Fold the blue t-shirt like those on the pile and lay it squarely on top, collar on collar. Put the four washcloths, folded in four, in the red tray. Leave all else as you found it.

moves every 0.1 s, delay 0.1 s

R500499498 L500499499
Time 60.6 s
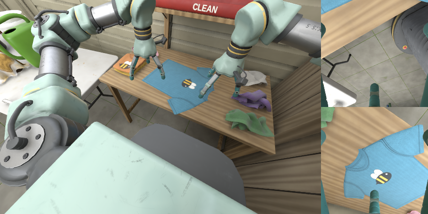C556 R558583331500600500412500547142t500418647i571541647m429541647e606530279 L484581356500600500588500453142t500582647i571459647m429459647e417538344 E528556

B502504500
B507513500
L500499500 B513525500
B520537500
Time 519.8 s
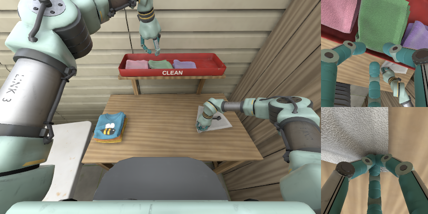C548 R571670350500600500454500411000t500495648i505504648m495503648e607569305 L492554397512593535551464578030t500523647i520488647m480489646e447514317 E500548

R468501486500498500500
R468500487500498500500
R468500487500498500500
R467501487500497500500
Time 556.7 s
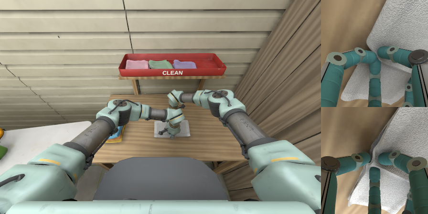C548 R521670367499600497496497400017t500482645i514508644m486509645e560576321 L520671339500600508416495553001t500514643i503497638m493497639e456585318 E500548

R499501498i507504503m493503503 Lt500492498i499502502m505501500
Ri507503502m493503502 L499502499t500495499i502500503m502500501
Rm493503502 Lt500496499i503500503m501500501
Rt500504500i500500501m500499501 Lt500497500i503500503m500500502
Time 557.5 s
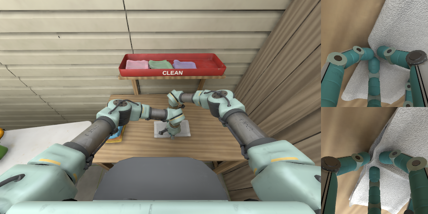C548 R520670367499600497496497400017t500483646i515508646m486508646e560576322 L520670339500600509416495553006t500513645i508494645m491494644e456585318 E500548

Rt500516492i481489488m519489488 Lt500505502i507498502m492497503
Rt500514493i481489488m518489488 Lt500500502i499501501m498499503
Rt500522486i471484477m527484477 L498501499t500497499i492505496m504502499
R501500499t500525482i468483472m530482472 Lt500485492i476513485m519511488
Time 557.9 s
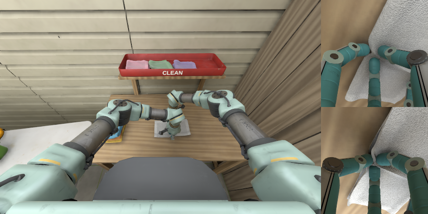C548 R520670367499600496496496400006t500489644i511505643m491505643e560576322 L520670339500600509416495553012t500514646i514492647m489494645e456585318 E500548

R501501500t500526482i468483472 Lt500474483i467519472m531518474
Rm530483473 L499502499t500476485i473516476m528517476
Lt500478487i481514483m524515480
Lt500475484i478515479m528516475
R501501499 Lt500472481i475517475m531518471
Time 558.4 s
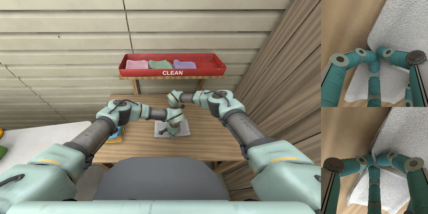C548 R520670367499600496496496400004t500490643i510505642m492505642e560576321 L520670339500600509416495553001t500512645i502496641m493495643e456585318 E500548

L500502498t500472480i474517473m531519469
hold
Lt500472480
R501502499
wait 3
R501498499 L499499499
R501494499500500499500 L499495499
R501488499499500499500 L499488499499500500500
R501481499 L500482499i474518473
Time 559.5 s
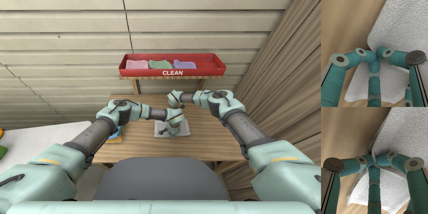C548 R520670367500600496496496400004t500490643i510505642m492504642e560576321 L520670339500600509416495553000t500512644i502496641m493495643e456585318 E500548

R500475498499500500500i468483472 L499475499498499499500m532519469
R500471497499500500500 L499471499
R500469497498501500500 L499469499498500499500
R500468496 L499468499499501500500
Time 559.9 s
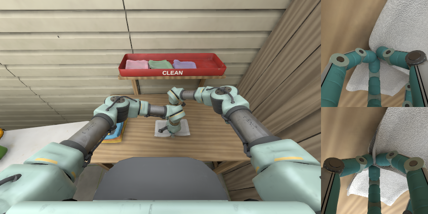C548 R521664366500600495496495400004t500490643i510504642m492504642e562571322 L519664339500600507415497553000t500512644i502496641m493495643e454580319 E500548

R500468497 L499468499
R500468496499502500500 L499468498500502500500
R500468495 L499469497500502500500
R501468494500502500500 L498469496500502500500
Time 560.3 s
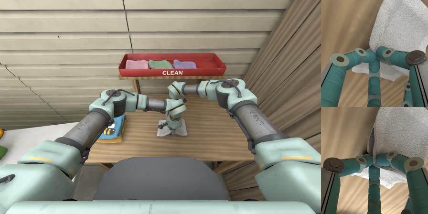C548 R521654366500600494495494400004t500490643i510504642m492504642e565564323 L519654339501600506416497554000t500512644i502496641m493495643e453574322 E500548

R501468494500502500500 L498469496500502500500
R501468494500502500500 L498469496501502500500
R501469494500504500500 L498469495501504500500
R501470493500506500500 L498469495501506500500
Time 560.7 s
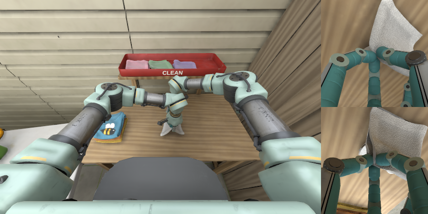C548 R521644364500600494493494400004t500490643i510504642m492504642e568556323 L519644338501600506417497556000t500512644i502496641m493495643e451567323 E500548

R502470492501509500500 L497470494502509501500
R503470490502510500500 L496470494502510501500
R504470489502511500500 L495470492502511501500
R504470488502511500500 L494471491502511500500
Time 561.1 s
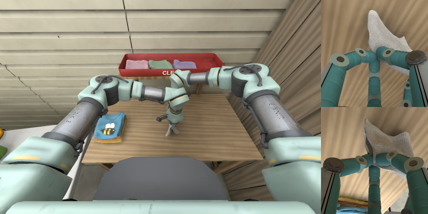C548 R522635362499600495484495401004t500490643i510504642m492504642e573550322 L518635336501600508422496562000t500512644i502496641m493496643e450560324 E500548

R505473489502511500500 L494473491502511500500
R504475489502509500500 L494476492502510500500
R504481491501507500500 L494481493502508500500
R503485493501505500500 L496485494501506500500
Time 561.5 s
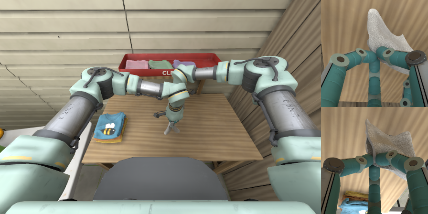C548 R523626359499600497473497404004t500490644i511504642m493504642e578544321 L517626334502599510430494571000t500512644i502496641m492496643e447553325 E500548

R502491495 L497491496
hold
R499497498500501500500
hold
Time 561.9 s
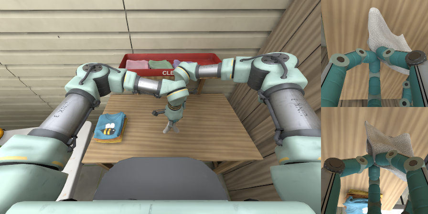C548 R524623358498600498469498405003t500491643i511504642m493503642e580541320 L516623333502599511434493575000t500512644i502496641m492496643e445551325 E500548

hold
hold
hold
hold
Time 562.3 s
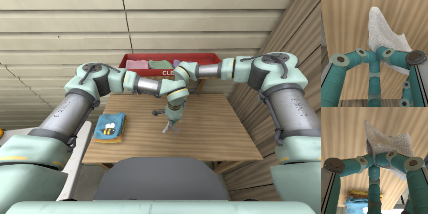C548 R524623358498600498468498405003t500491643i511504642m493503642e580541320 L516623333502599511434493575000t500512644i502496641m492496643e445550325 E500548

hold
L499499499
hold
hold
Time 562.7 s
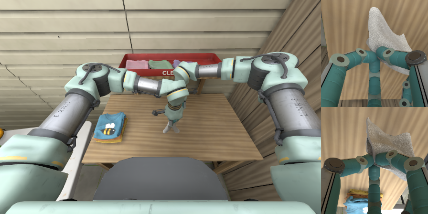C548 R524623358498600498468498405003t500491643i511504642m493503642e580541320 L516623333502599511434493575000t500512644i502496641m492496643e445551325 E500548

hold
hold
hold
hold
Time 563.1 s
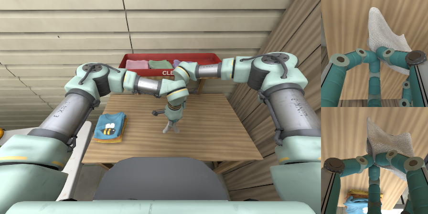C548 R524623358498600498468498405003t500491643i511504642m493503642e580541320 L516623333502599511434493575000t500512644i502496641m492496643e445551325 E500548

hold
hold
hold
hold
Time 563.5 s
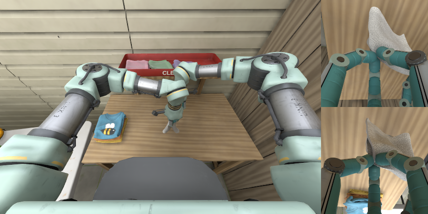C548 R524623358498600498468498405003t500491643i511504642m493503642e580541320 L516623333502599511434493575000t500512644i502496641m492496643e445551325 E500548

hold
hold
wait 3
R500494497501502500500 L498494499501502500500
R501489495502505501500 L497488498502505500500
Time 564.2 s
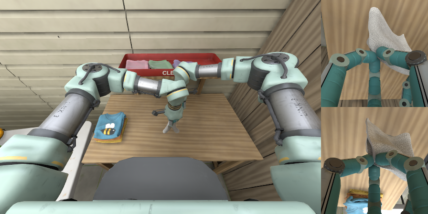C548 R524623358498600498468498405003t500491643i511504642m493503642e580541320 L516623333502599511434493575000t500512644i502496641m492496643e445551325 E500548

R502480493503509501500 L494480498503509501500
R503473490503512501500 L493473497503512501500
R504466488504515502500i467484472 L491466497504515502500
R505461487505517502500 L490461497505517502500
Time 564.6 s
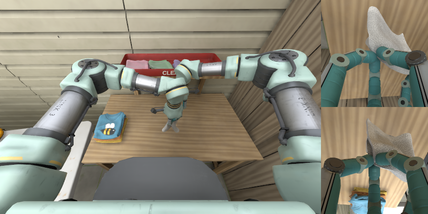C548 R525618356497600501461500408002t500491643i511503642m493503642e583538318 L514618333503599513440491579000t500512644i502496641m492496643e444546325 E500548

R505459487505519502500 L490459497505519502500
R505458488505520502500 L490458497505520502500
R504458489505520502500 L490458498505520502500
R503458490505520502500 L490458498505520503500
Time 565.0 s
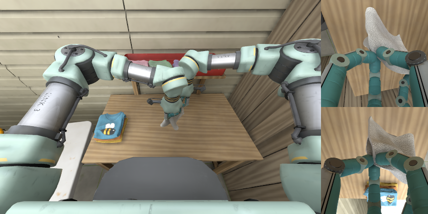C548 R527606353496600507443504418002t500491643i511503642m494503642e589531315 L512606333504598518457485589000t500512644i501496641m492496643e440536324 E500548

R503458491506519503500 L491458499506519503500
R503458492507519504500 L492458500507519504500
R504458492508519505500 L492458503508519505500
R504458492508519505500 L492458505508519505500
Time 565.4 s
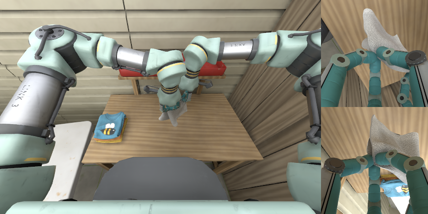C548 R528593350495599515427506432002t500491643i511503642m494503642e593524311 L509593333505597524478478595000t500512644i501496641m492496644e437525321 E500548

R504458492508519505500 L492458508509519505500
R503458493508519505500 L493458509509519505500
R502459494509519506500e506479486 L493459511509519506500i476517474
R501460495509519506500 L494459513509519506500
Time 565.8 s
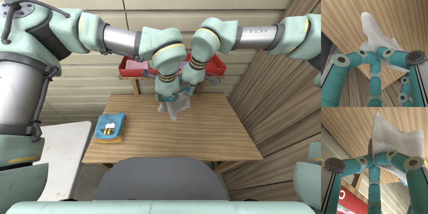C548 R529579349494597525414507450002t500491643i511503642m494503641e597517306 L507579336506595532500468595000t500512644i500497640m491497644e433514317 E500548

R501461497509517506500 L495460514509517505500
R500461498510515506500 L496461514510515505500
R500460501511512507500 L496461516511513505500
R499459504511510507500 L496459518512512505500
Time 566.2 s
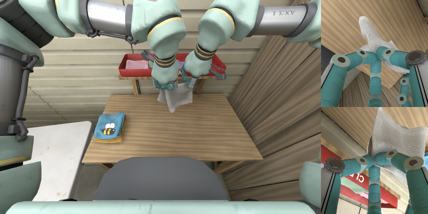C548 R530567348493593536405505469002t500491643i511503642m494503641e599511301 L505567341507591540520460589000t500512644i500497640m491497644e431506312 E500548

R500459508512509507500 L497459520513511504500
R499459512512509507500 L497459522513511504500
R499461515512509507500 L497461524513511504500t500471480
R499463517512508507500 L497463525513510504500
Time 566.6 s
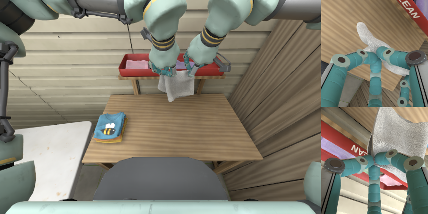C548 R530554351491587548402501480002t500491643i511503642m494503641e601507298 L505554348508586551534449579000t500512644i500497640m491497644e430499307 E500548

R499467519512508507500 L497467527513510504500i477517475
R499471520513508507500 L498471528513510504500
R499477522512507506500 L498478530512509504500
R499482524511506505500 L499482531511507503500
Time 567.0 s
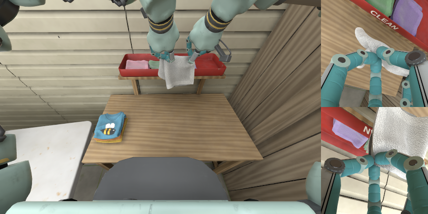C548 R530543358489579560401495489002t500491643i511502642m494503641e601505296 L504543357511578561545441567000t500512645i500497640m491497644e429495305 E500548

R499487527509503503500 L499486533510504501500
R500489531508502502500 L499489535508502500500
R500491536508501501500e491506510 L499491538508501500500
R500492540507500500500e488506512 L499493540507500500500i477516475
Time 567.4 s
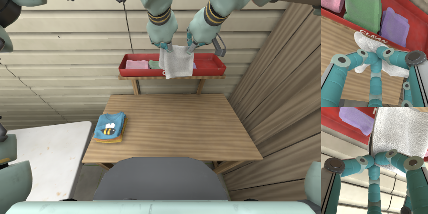C548 R530538367489572569401492493002t500491643i511502642m494503641e600506298 L504538368513571569550435557000t500512645i500497640m491498644e429496305 E500548

R500494540507500500500 L500494539507500500500
R500495537506500500500 L500495535506500500500
R500497531505500500500 L499497528505500500500
R500498523504500500500 L499497521504500500500t500471479
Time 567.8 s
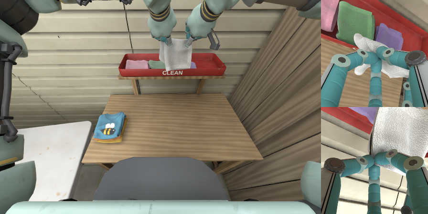C548 R530536380489567574401492492002t500491643i511502642m494503641e596507301 L504536381513566574550432553000t500512645i500498640m491498644e432500308 E500548

R499498513 L499498512
hold
hold
R499498499501500500500
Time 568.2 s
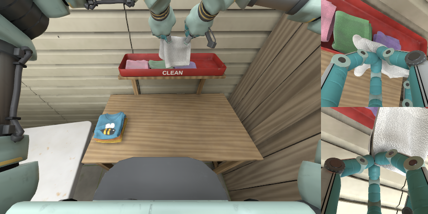C548 R530536386489564576401492492002t500491643i511502642m494503641e595509303 L504536387513564576550430551000t500512645i500498640m491498644e434502309 E500548

hold
hold
hold
hold
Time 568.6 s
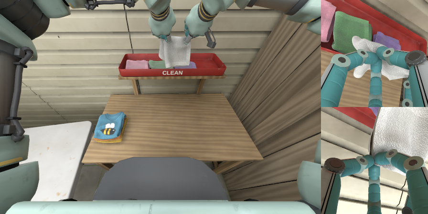C548 R530536387489564576401492492002t500491643i511502642m494503641e595509303 L504536387513564576550430550000t500512645i500498640m491498644e434502310 E500548

hold
hold
hold
hold
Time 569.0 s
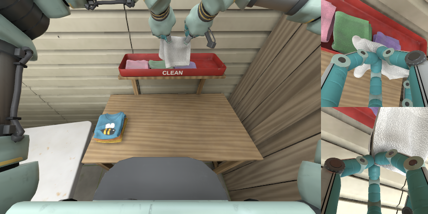C548 R530536387489564576401492492002t500491643i511502642m494503641e595509303 L504536387513564576550430550000t500512645i500498640m491498644e434502310 E500548

R499498499 L499498499
R499498502 L499498502
R499498506501500500500 L499498506501500500500
R499498512502500500500 L499499512502500500500
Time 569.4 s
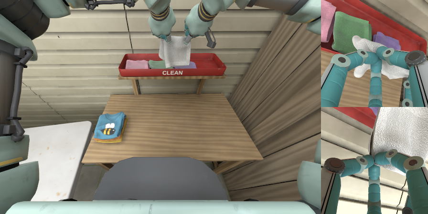C548 R530536387489564576401492492002t500491643i511502642m494503641e595509303 L504536387513564576550430550000t500512645i500498640m491498644e434502310 E500548

R499498517503500500500 L499498517503500500500
R499498522503500500500 L499498522503500500500
R499498526504500500500 L500498526504500500500
R499497528504500500500 L499498528504500500500
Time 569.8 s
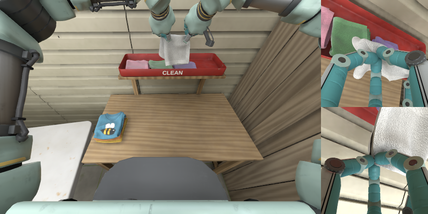C548 R530535392489562578401492492002t500491643i511502642m494503641e593511305 L504535393513562577550429549000t500512645i500498640m491498644e436503311 E500548

R499497529504500500500 L499497529504500500500
R499497529504500500500 L499497529504500500500
R499497529504500500500 L500497528504500499500
R500497527504500500500 L499497526504500499500
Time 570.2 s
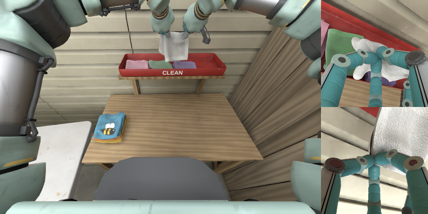C548 R530535402489559580401493491002t500491643i511502642m494503641e589513308 L505535402513559579551427546000t500512645i500498640m491498644e440507313 E500548

R499497524504500500500 L499498523504500500500
R500497519 L499498518
R499498513 L499498513
R499498507502500500500 L499498507
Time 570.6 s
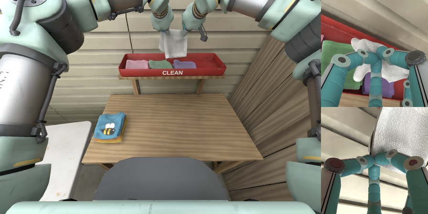C548 R530535411489556582401493491002t500491643i511502642m494503641e584516311 L505535411513556582550425544000t500512645i500498640m491498644e444511315 E500548

hold
hold
L499498498501500500500
hold
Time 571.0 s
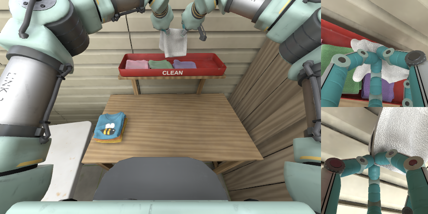C548 R530534413489555583401493491002t500491643i511502642m494503641e583517312 L505534413513556582550425543000t500512645i500498640m491498644e446512316 E500548

L499499498
hold
hold
B500495500
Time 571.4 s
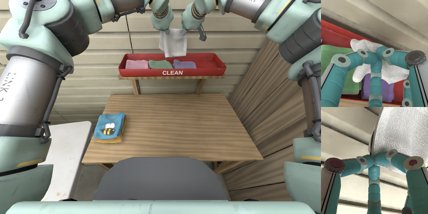C548 R530534413489555583401493491002t500491643i511502642m494503641e583517312 L505534413513555582550425543000t500512645i500498640m491498644e446512316 E500548

B500486500
B500474500
B500462500
B500452500
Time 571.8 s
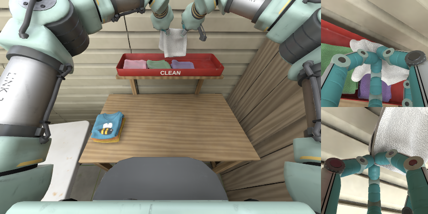C548 R531534413489555583401494491002t500491643i511502642m494503641e584517312 L505534413514555582550424543000t500512645i500498640m491498644e447512316 E500548

B500446500
B500442500
B500441500
B500443500
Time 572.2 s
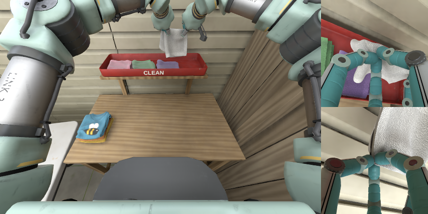C548 R531535413489555583401493491002t500491643i511502642m494503641e580517312 L505534413513555582551425543000t500512645i500498640m491498644e442512316 E500548

B500448500
B500454500
B500463500
B500474500
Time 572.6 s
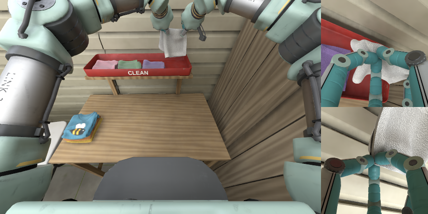C548 R530534413489555583401493491002t500491643i511502642m494503641e580517312 L504534413513555582551425543000t500512645i500498640m491498644e442512316 E500548

B500486499
L493498498500500499500
hold
hold
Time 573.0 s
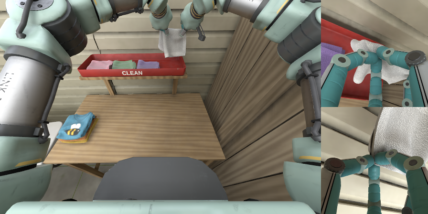C548 R529534413489555583401493491002t500491643i511502642m494503641e581517313 L503534413513555582550425543000t500512645i500498640m491498644e443512316 E500548

hold
hold
hold
L502499498
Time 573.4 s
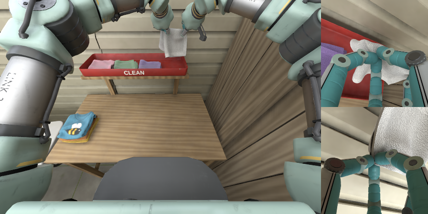C548 R531534413489555583401493491002t500491643i511502642m494503641e583517312 L505534413513556582550425543000t500512645i500498640m491498644e446512316 E500548

hold
hold
hold
hold
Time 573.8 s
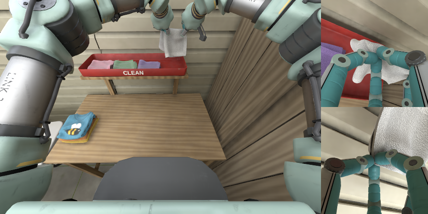C548 R530534413489555583401493491002t500491643i511502642m494503641e583517312 L505534413513556582550425543000t500512645i500498640m491498644e446512316 E500548

hold
hold
hold
hold
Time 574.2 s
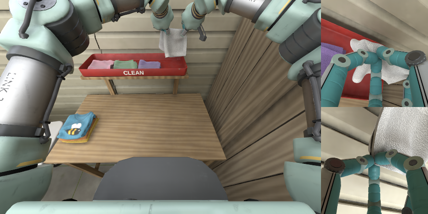C548 R530534413489555583401493491002t500491643i511502642m494503641e583517312 L505534413513556582550425543000t500512645i500498640m491498644e446512316 E500548

hold
R498501499 L498501499
R498503501501500500500 L497503501501500500500
R497507503502500500500 L497507503502500500500
R497510506 L497511505503500500500
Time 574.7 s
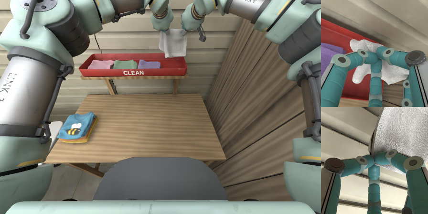C548 R530535413489555583401493491002t500491643i511502642m494503641e583517313 L504535414513555582550425543000t500512645i500498640m491498644e446512316 E500548

R496513508503500500500 L496514508503500500500
R496515509503500500500 L496516510503500500500
R497517510504500500500 L496517511504500500500
R498517510504500500500 L497518510504500500500
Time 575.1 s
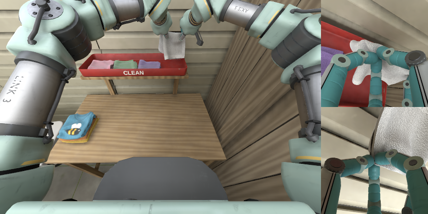C548 R529540416489553584401493491002t500491643i511502642m494503641e582520314 L504540417513553584550423540000t500512645i500498640m491498644e445515318 E500548

R498518511505500500500 L498518510505500500500
R498518511505500500500 L498518510505500500500
R499519511506500500500 L499519511506500500500
R500518511507500500500 L499518512507500500500
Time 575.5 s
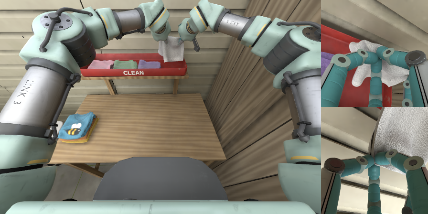C548 R529546421489548587401494490002t500491643i511502642m494502641e582526316 L503546421513548587550422536000t500512645i500498640m491498644e445520319 E500548

R500516513508500500500 L499516513508500500500
R500512514509500500500 L499512514509500500500
R499508517510500500500 L499508516510500500500
R499505518510500500500 L500505518510500500500
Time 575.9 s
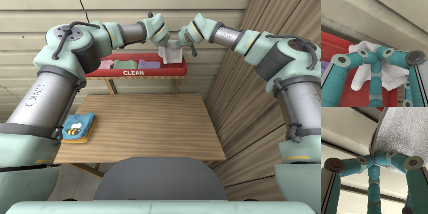C548 R529551425489541591401495490002t500491643i511502642m494502641e582532318 L503551426513541590550419529000t500512645i500498640m491498643e445526321 E500548

R499504520511500500500 L499503519511500500500
R499503520511500499500 L500503520511500499500
R499502519510500499500 L499502519510500499500
R499502516509500500500e484515506 L499502516509500500500
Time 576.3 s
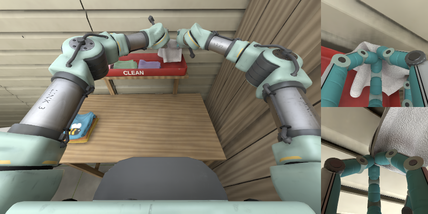C548 R529553433489530595401496489002t500491643i511502642m494502641e579539320 L503552433513530594550416520000t500512645i500498640m491498643e449532323 E500548

R500501512507501500500e485512505 L499501512507500500500
R499500508506500500500 L499501507505500500500
R499499504 L499499503
L498499500502500500500
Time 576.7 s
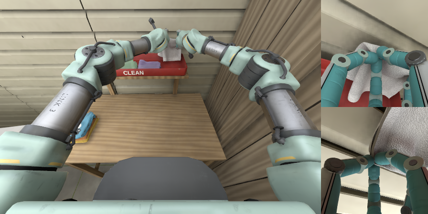C548 R529553437489523597401497489002t500491643i511502642m494502641e576542321 L504553438513523596550414514000t500512645i500498640m491498643e453538323 E500548

hold
hold
hold
hold
